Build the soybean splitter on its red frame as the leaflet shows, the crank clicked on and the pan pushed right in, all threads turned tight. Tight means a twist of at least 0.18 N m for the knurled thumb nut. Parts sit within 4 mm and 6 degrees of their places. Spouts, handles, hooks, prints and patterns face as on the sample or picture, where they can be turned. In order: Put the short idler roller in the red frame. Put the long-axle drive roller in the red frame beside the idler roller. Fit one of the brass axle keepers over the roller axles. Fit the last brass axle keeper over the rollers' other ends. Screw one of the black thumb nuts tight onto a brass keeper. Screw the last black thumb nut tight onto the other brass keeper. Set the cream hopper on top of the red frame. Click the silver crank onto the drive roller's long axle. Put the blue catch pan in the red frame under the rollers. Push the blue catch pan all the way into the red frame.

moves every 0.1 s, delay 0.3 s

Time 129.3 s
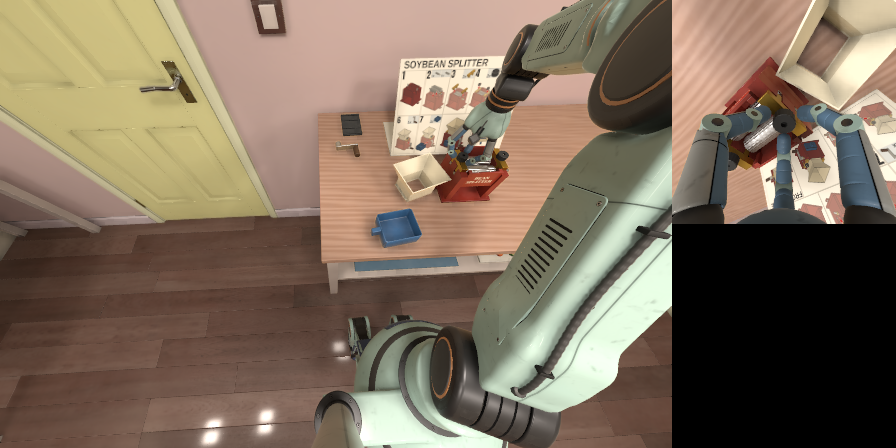C562 R590619366500600499454501589035t500474646i522513646m478513646e566520291

R500500500500446501500
R500500500500446501500
R500500500500446501500
R500500500500446500500
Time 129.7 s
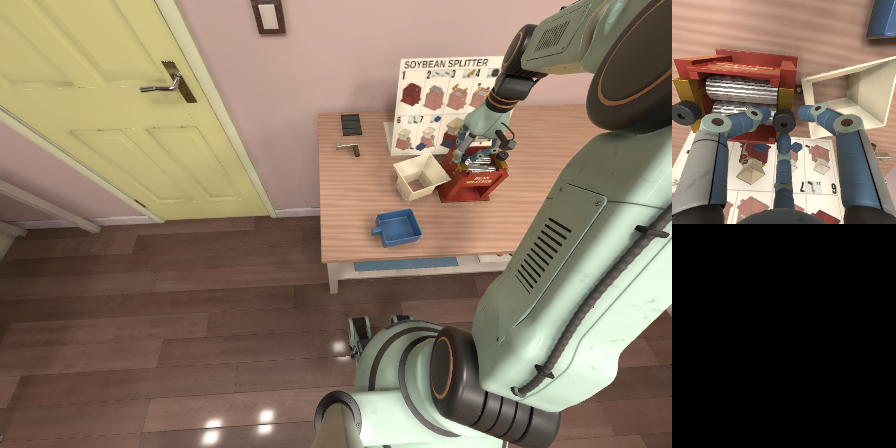C562 R590619366500600498404501527035t500474646i522513646m478513646e566520291

R500500500500446500500
R500500500500449501500
R500500500500469501500
R500500500500490500500
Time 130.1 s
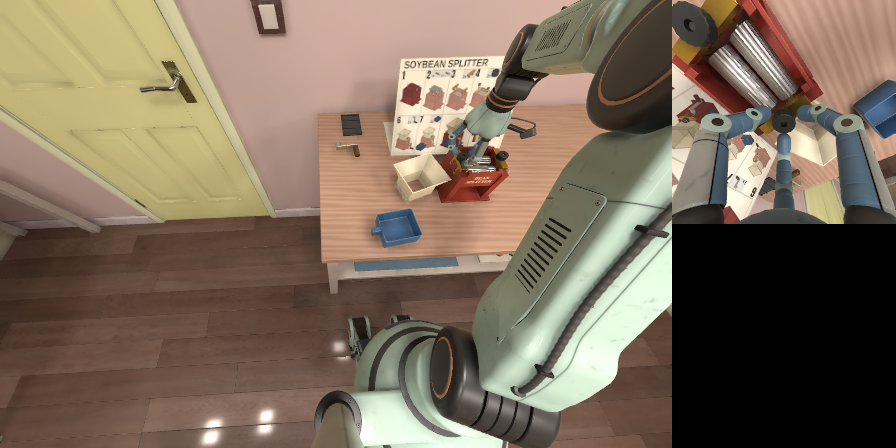C562 R590619366500600499415499448035t500474646i522513646m478513646e566520291

hold
hold
hold
hold
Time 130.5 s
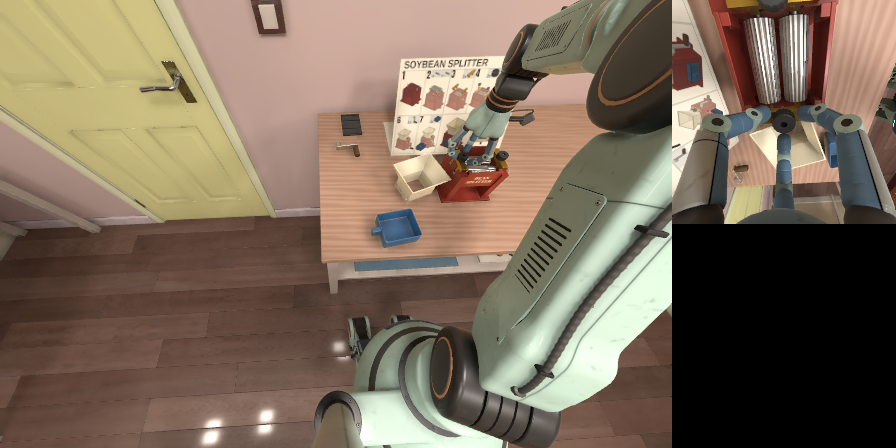C562 R590619366500600498449499414035t500474646i522513646m478513646e566521292

R500501500
hold
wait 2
Rt500504500i496498500m504498500
R500500500500502500500
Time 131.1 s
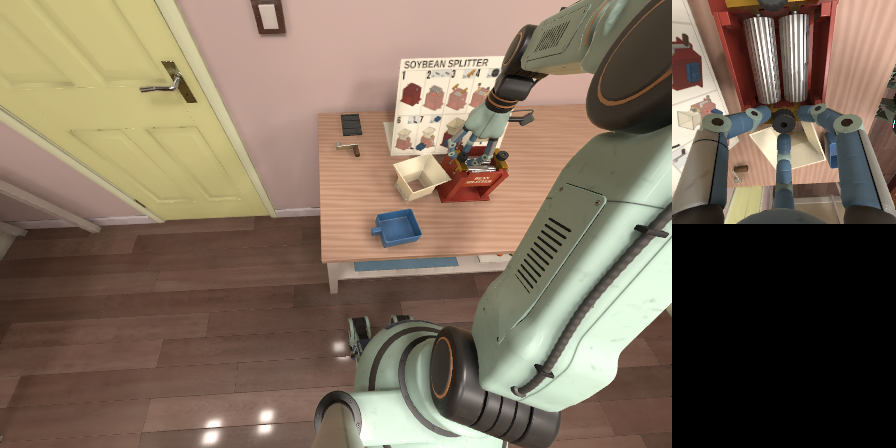C562 R590619366500600499449499414035t500474646i522513646m478513646e566521292

R500500500500504500500t500504500i496498500
R500500500500509500500t500504500i496498500m504498500
R500500500500527500500t500504500i496498500m504498500
R501500500500545499500t500502500i496497500
R501500500500553499500t500504498i494496497m506496497
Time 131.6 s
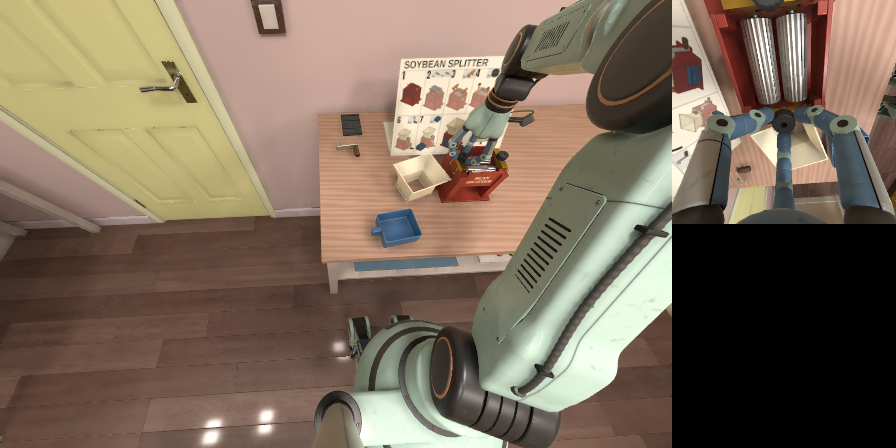C562 R590619366500600499445499416027t500478646i519511647m481511646e566521292

R500501500500555499500t500513494i483490490m517489490
R500501500500554500500t500521489i474485482m526484482
R500500500500553500500t500522488i472484480m527483480
R501500500500555499500i473485481m527484481
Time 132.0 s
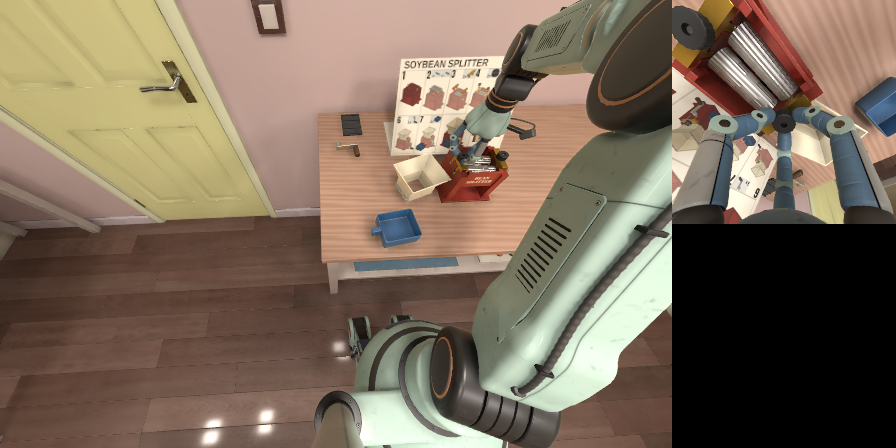C562 R590619366500600499405500469024t500480646i517510647m483510647e566520292

R500499500500554499500
R500499500500553500500m526484482
R500499500500555500500
R500499500500555499500
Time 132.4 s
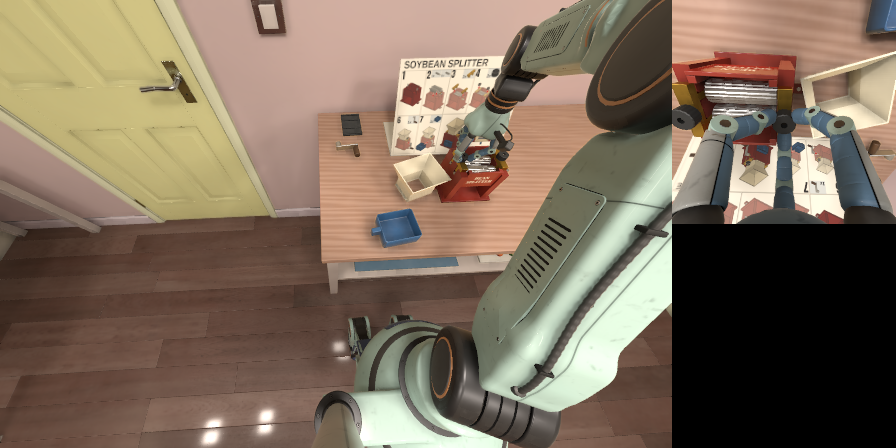C562 R590619366500600499412501548021t500482646i516509646m484510646e566521292

R500499500500555499500
R501499500500553499500
R501499500500554500500
R500499500500555500500
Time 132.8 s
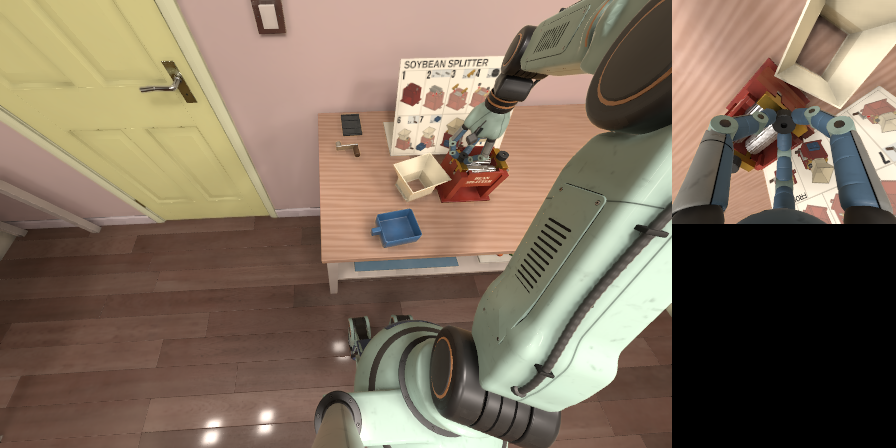C562 R590619366500600499477501597021t500482646i516509646m484510646e566521292

R500499500500555499500
R500499500500555499500
R500499500500555499500
R501499500500554499500
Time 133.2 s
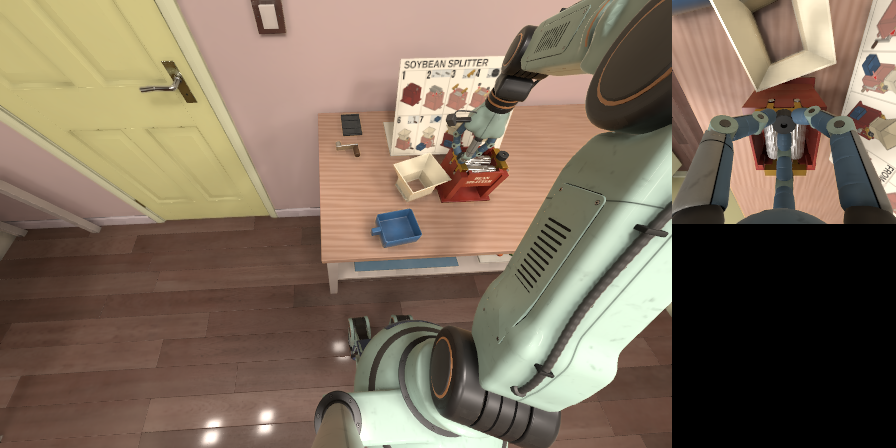C562 R590619366499600498555502583021t500482646i516509646m484510646e566521292

R501499500500554499500
R500499500500554499500
R500499500500554500500
R500499499501554500500
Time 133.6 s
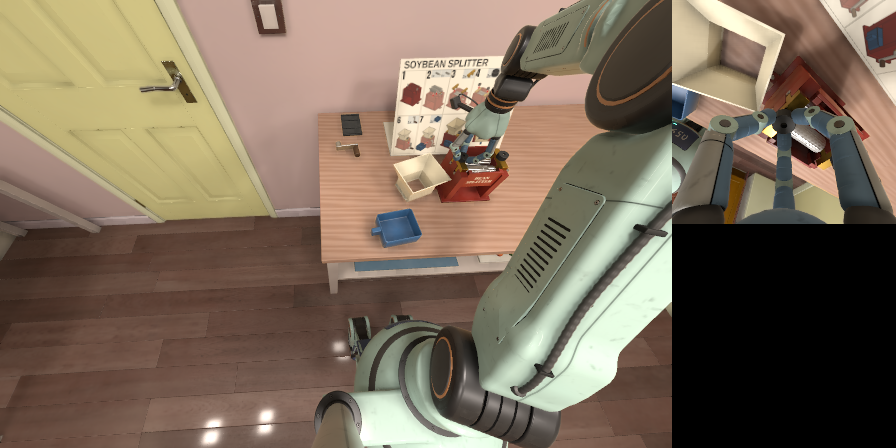C562 R590620366500600498599500515021t500481646i516509646m484510646e566521292

R500499499500553499500
R500499500500554499500
R500499500500554499500
R500499500500554499500
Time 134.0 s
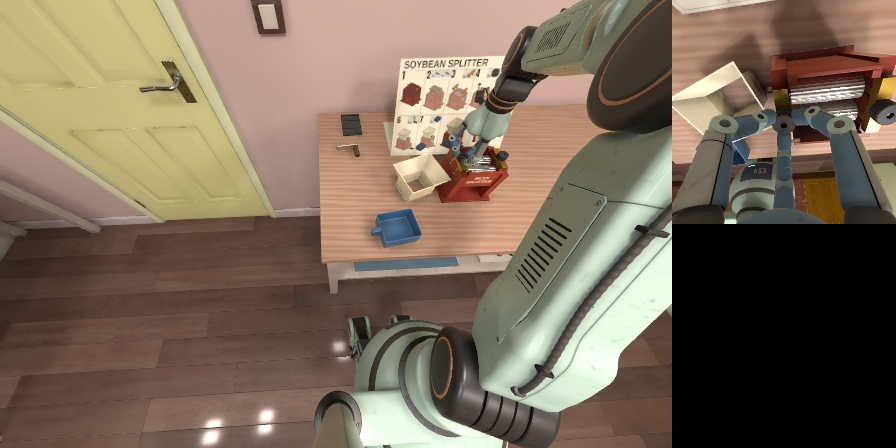C562 R590620366499600499578500438021t500481646i516509646m484510646e566520291

R500499500500550500500
R500499500500531500500
R500499500500511500500
hold
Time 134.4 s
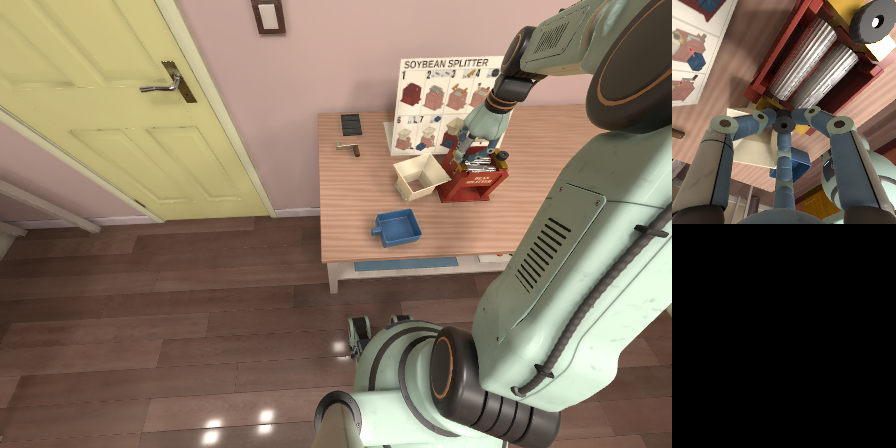C562 R590620366500600499508499400021t500482646i516509646m484510646e566521292

hold
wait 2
R500498500
hold
hold
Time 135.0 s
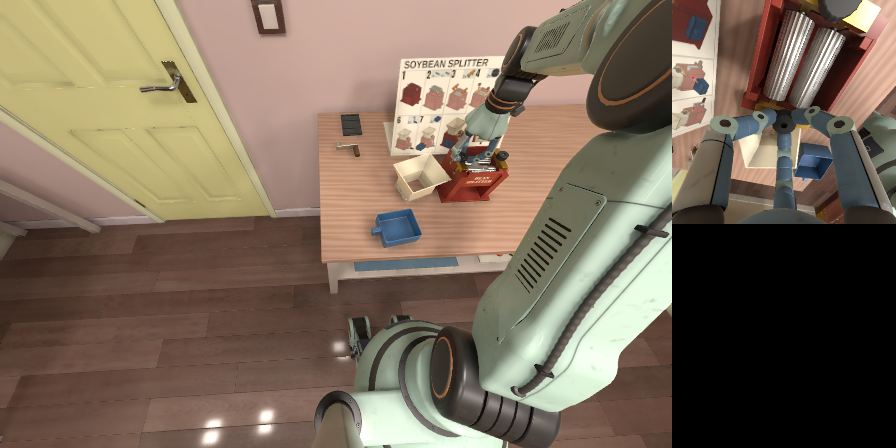C562 R590620366500600499489499401021t500482646i516509646m484510646e566520291

R500498500500499500500t500511495i485492492m514491492
R500498500500497500500t500499500i499500500m501500500
R500498500500494500500t500498500i502501500m498501500
R500498500500488500500t500496500i504501500m497502500
R500499500500471500500t500496499i503501499m497502499
R500500499500455500500t500498500
R500500499500448501500t500499500i502501500
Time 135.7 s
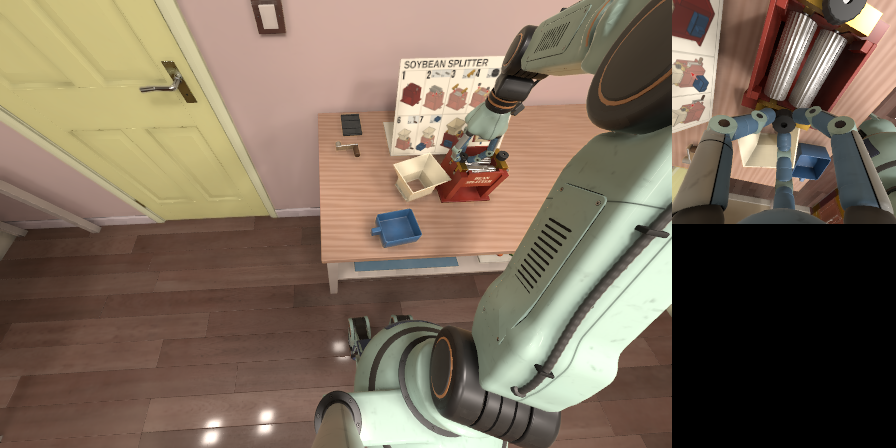C562 R590619366500600499494499400025t500480646i517511647m482511647e566520291

R500500500499446501500t500499501i502501501m498501501
R500501500500446500500t500498501i502501501
R500501500500447500500
R500500500500446501500i501501500
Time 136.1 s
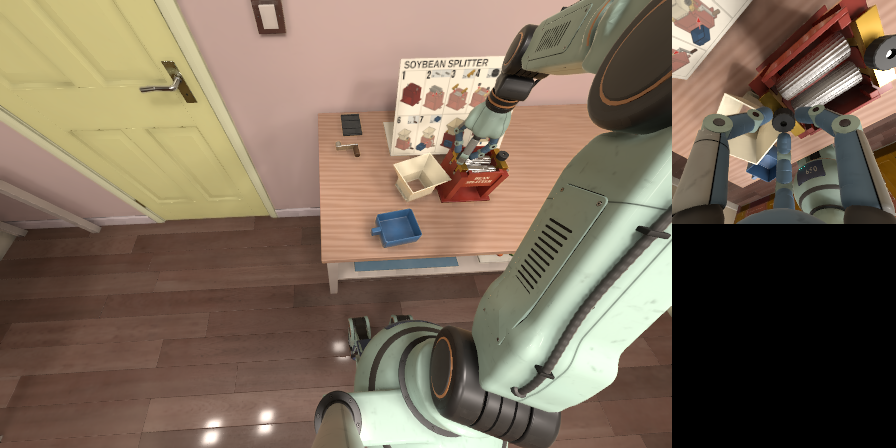C562 R590619366500600499552499414031t500477646i520512646m479512646e566520291

R500500500500445501500t500499500
R500500500500446501500
R500500500500446500500
R500500500500446500500
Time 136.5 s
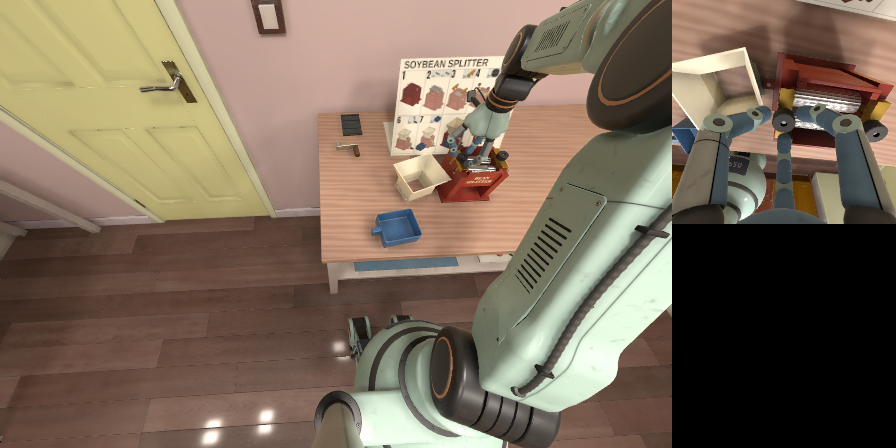C562 R590619366500600499598500479035t500475647i522512647m478513647e566520292

R500500500500445501500
R500500500500445501500
R500500500500446500500
R500500500500446500500
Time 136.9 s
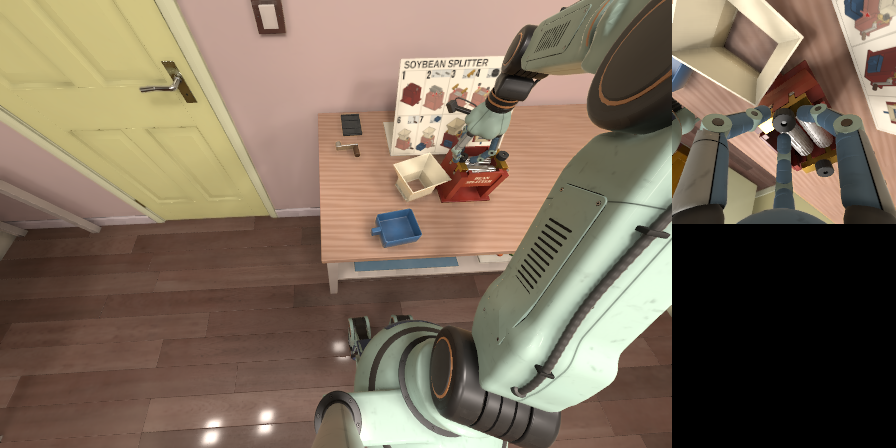C562 R590619366500600499582501557035t500474647i522513647m478513647e566520291

R500500500500445500500
R500500500500445501500
R500500500499446501500
R500500500500446500500
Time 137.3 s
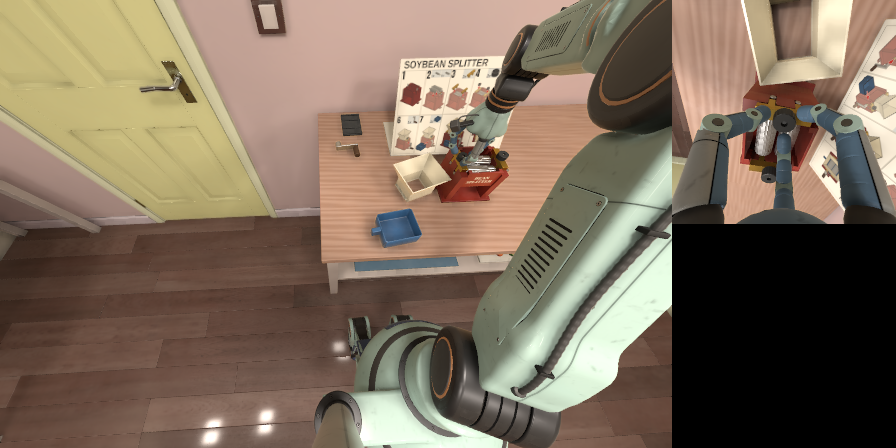C562 R590619366500600499514501599036t500474647i522513647m478513647e566520291

R500500500500447500500
R500499500500446500500
R500500500500445501500
R500500500500445501500
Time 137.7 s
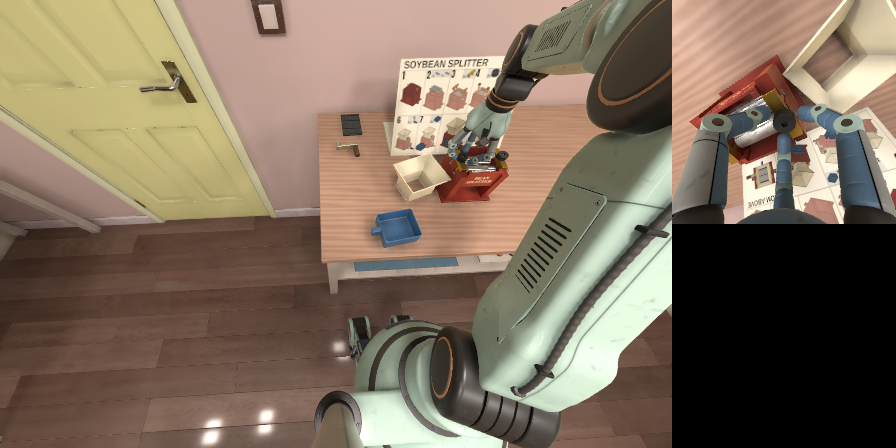C562 R590619366500600499437501577036t500474647i522513647m478513647e566520291

R500500500500447500500
R500500500500447500500
R500500500500446500500
R500500500500446500500
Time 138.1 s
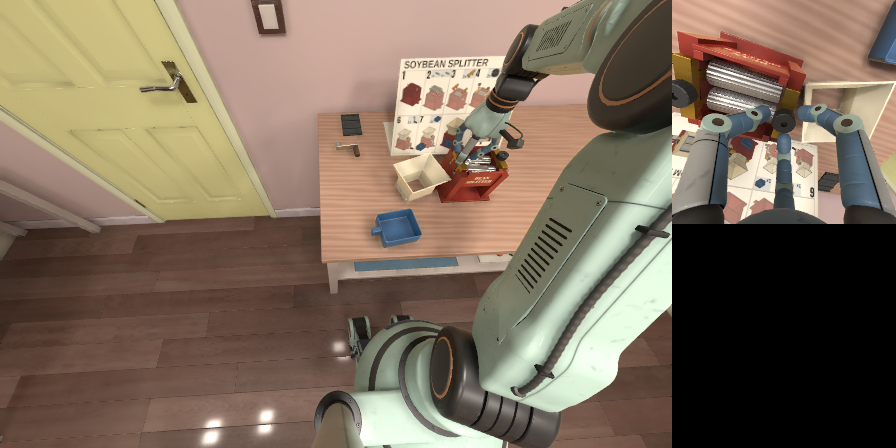C562 R590619366499600499400499505036t500474647i522513647m478513647e566520291

R500500500500449501500
R500500500500468501500
R500500500500489500500
hold
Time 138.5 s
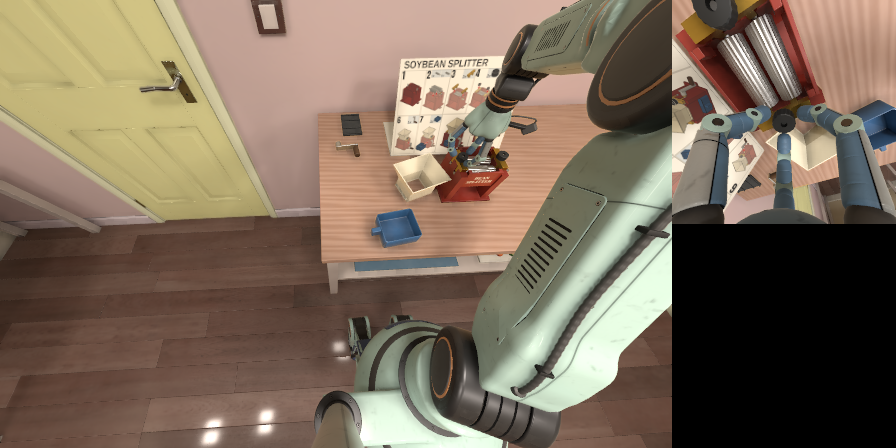C562 R590619366500600499427499431036t500474647i522513647m478513647e566520291

hold
hold
hold
R500501500
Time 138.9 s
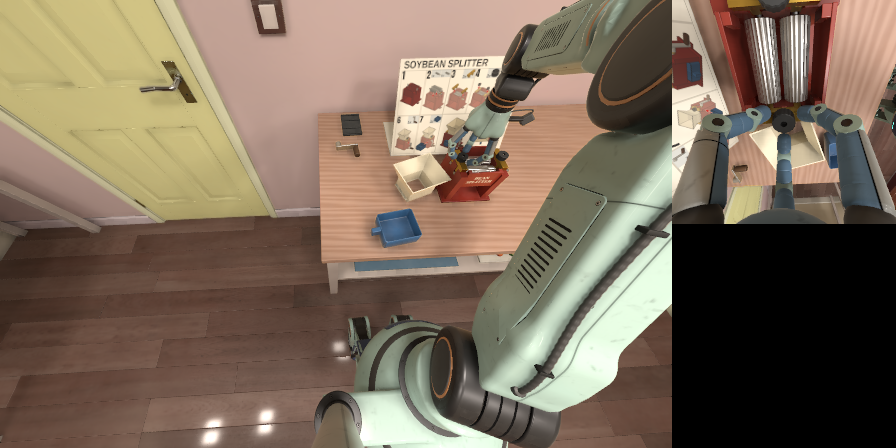C562 R590619366500600499450499414036t500474647i522513647m478513647e566520291

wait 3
R500500500500501500500t500505500i496497500m504497500
R500500500500502500500
R500500500500504500500t500505500i496497500m505497500
R500500500500509500500t500505500i496498500m505497500
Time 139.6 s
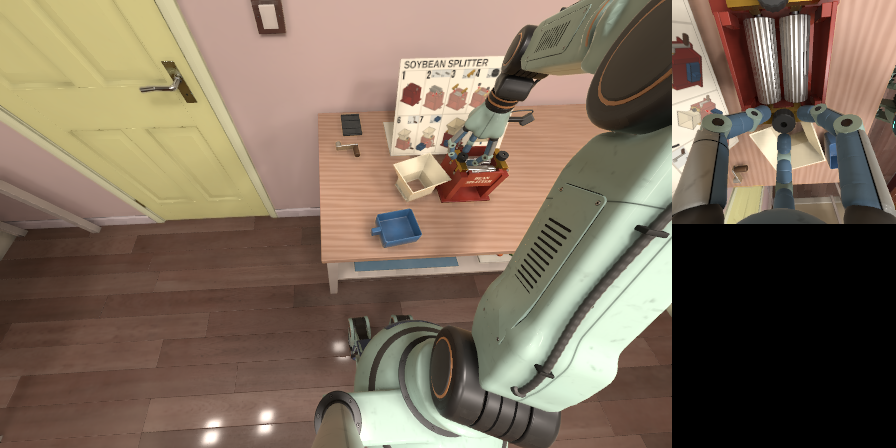C562 R590619366500600499450499414036t500474647i522513647m478513647e566520292

R500500500500527500500t500505500i496498500m505497500
R500500500500545499500t500501500i499500500m502499500
R500500500500552499500t500509495i488494494m512493493
R500501500500554500500t500517490i478488486m522486485
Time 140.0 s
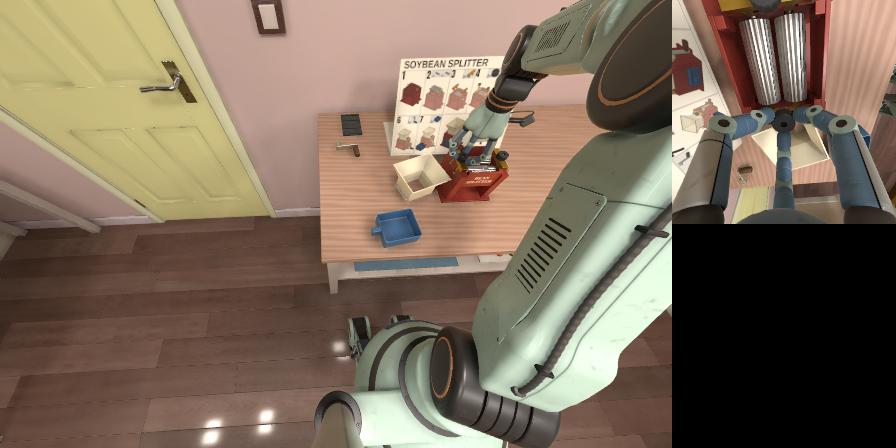C562 R590619366500600499443499418026t500479647i518510647m482510647e566520292

R501501500500554500500t500524487i471484480m529483479
R500500500500554499500i472484481m528483480
R500499500500554499500t500522488
R500499500500554500500
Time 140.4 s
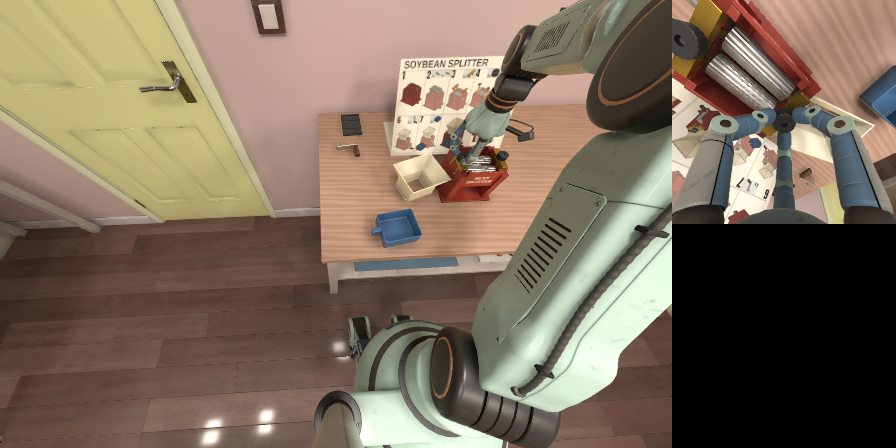C562 R590619366500600499402499479022t500481646i517509646m484510647e566520292

R500499500500555500500
R500499500500554499500
R500499500500554499500t500516492i478489487m520485487
R500499499500555500500i477491487m518484487
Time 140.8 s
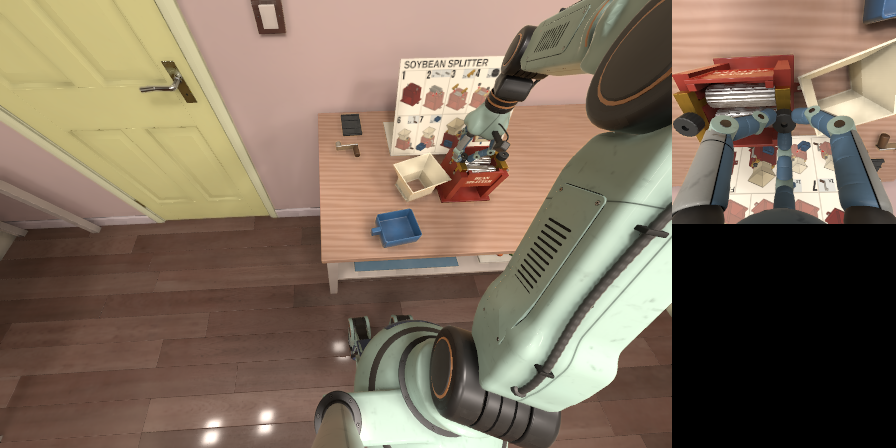C562 R590619366500600499418500557021t500482646i517509646m485510646e566521292

R499499499500555500500t500519490i472491484m519481485
R499499500500551499500t500521489i469491482m521479483
R500500500500500500500t500522488i466493480m520475481
Ri466497481m518472482
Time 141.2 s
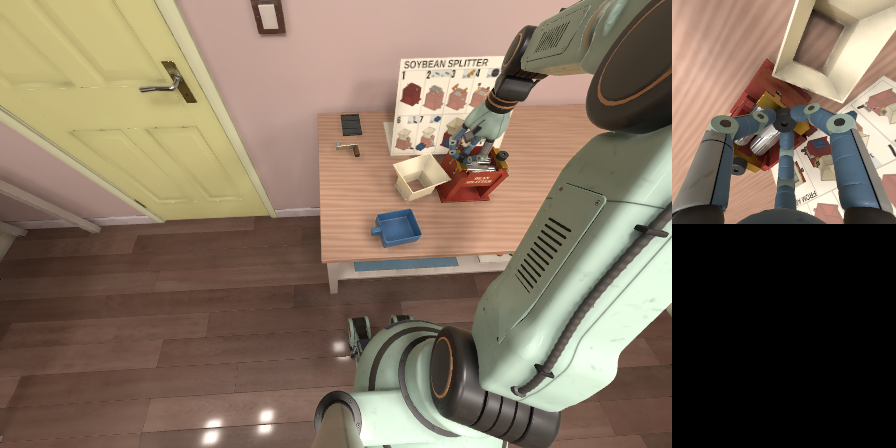C562 R590619366500600499487501599022t500481646i519506646m487512646e566521292

hold
hold
Rt501522488i467495481m520472480
hold
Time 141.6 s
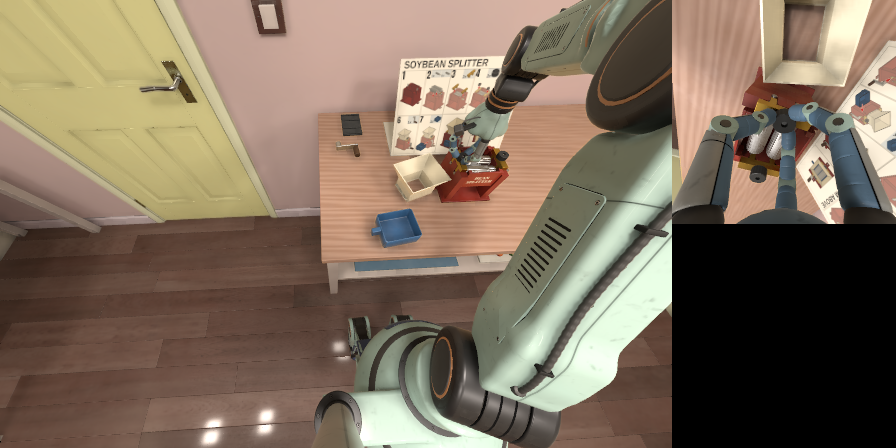C562 R590620366500600499507501600021t500482646i518504646m488514646e566521292

R501500500500503500500t501522488i467497481m519471480
R501500499500506500500
R501500499500508500500
R501500500500510500500t501522488i466498481m519469480
R500500500500498500500
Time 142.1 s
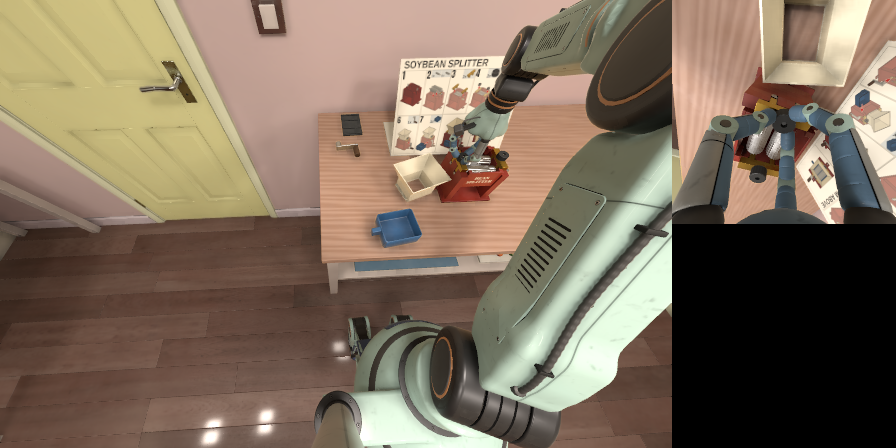C562 R590619366500600499509501600021t500482646i518505646m487513646e566521292

Rt501522488i466500481m518468479
hold
hold
Rt501522488i466500482m519468479
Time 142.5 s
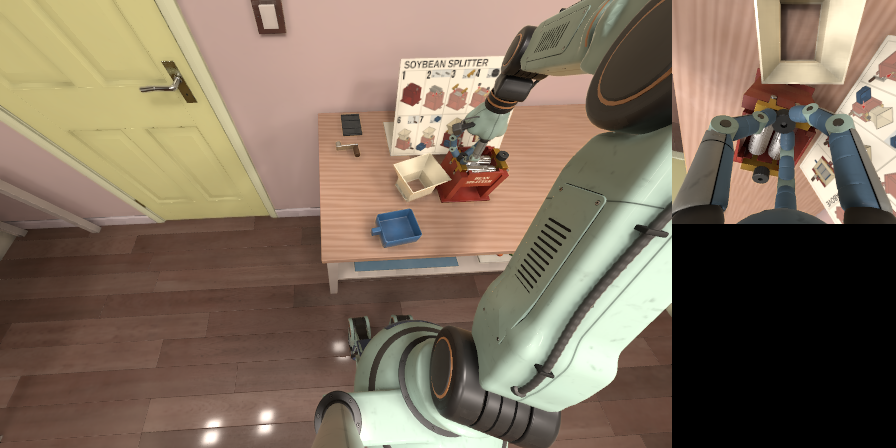C562 R590619366500600499510501599021t500482646i517505646m486513646e566521292

Rt501516492i475496487m518477485
Rt500505498i493500497m505493497
Rt500499500i501501500m499500500
Rt500497500i502502500m497501500
Rt500495500i503504500m494502500
Rt500493500i504507500m491501500
Rt500495500i504508500m492500500
Ri502505501m496499500
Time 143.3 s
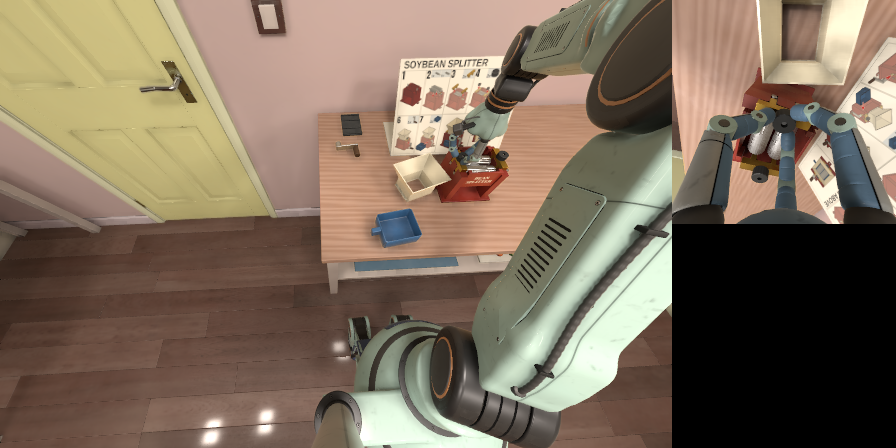C562 R590619366500600499511501599026t500479646i520506646m485515647e566521292

Ri501502501
Rm500499500
hold
hold
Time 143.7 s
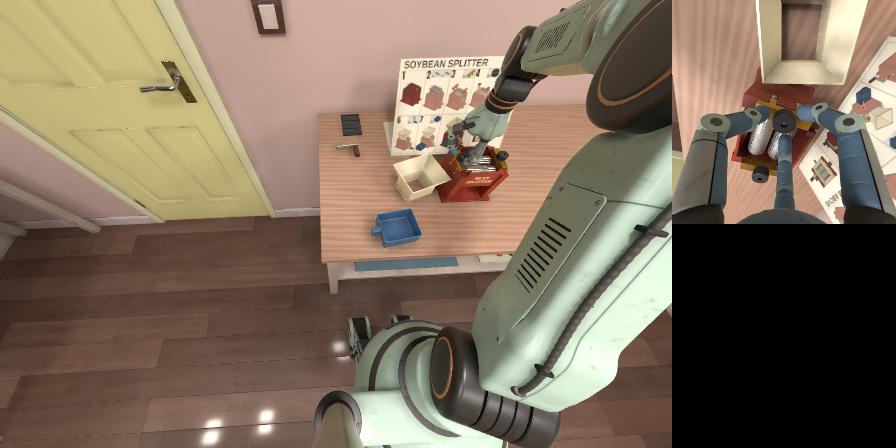C562 R590620366500600499511501599038t500473646i524513646m477515646e566521292

R500493500
R499487500501501500500
R490483499506505498500
R479483498511510495500
R467490496514517494500
R460501494514523495500
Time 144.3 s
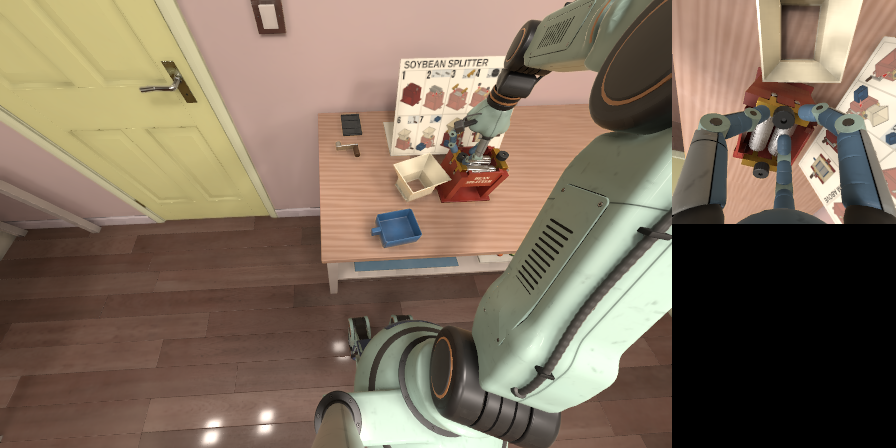C562 R590617366500600499512501599039t500473646i524514647m477514646e565520290

R460508493512525497500
R463511493509524499500
R466511493507523499500
R469511492506522498500
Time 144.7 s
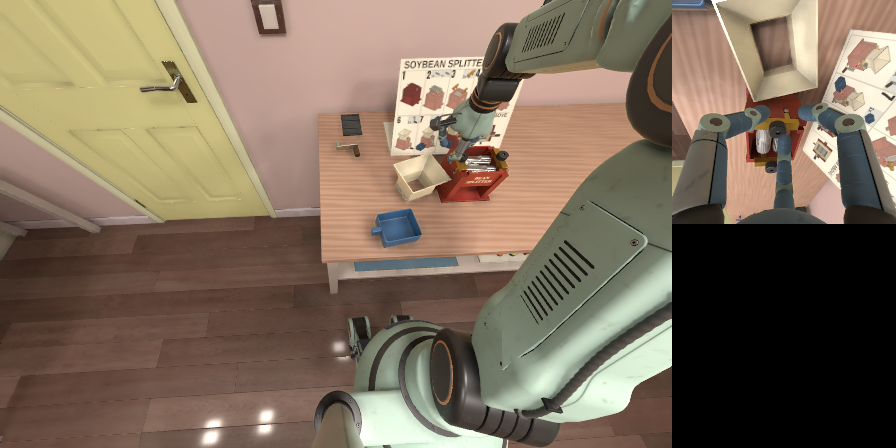C562 R577613365510598517535480592038t500473646i524514647m477514646e557512278

R472510492506521496500
R475509493506519494500
R476509492506519492500
R478509492506518490500
